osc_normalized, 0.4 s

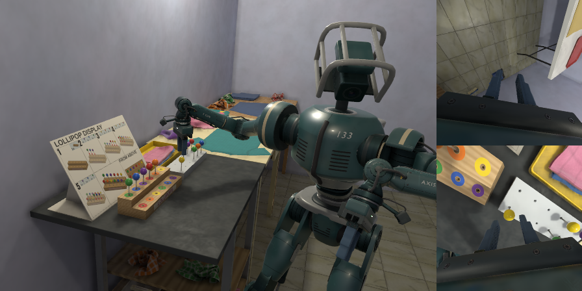R 141 -628 130, -1 0 -100, -36 -93 0, 40. L 410 217 181, 57 0 -82, 82 1 57, 28. Base. Camera 1122 424 659, -72 -62 -33, -67 74 7

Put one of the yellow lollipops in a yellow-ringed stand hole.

[0.000, 0.003, -0.230, 0.006, -0.003, 0.000, 0.27, 0.000, 0.000, 0.000, 0.000, 0.000, 0.000, 0.49, 0.000, 0.000, 0.000]
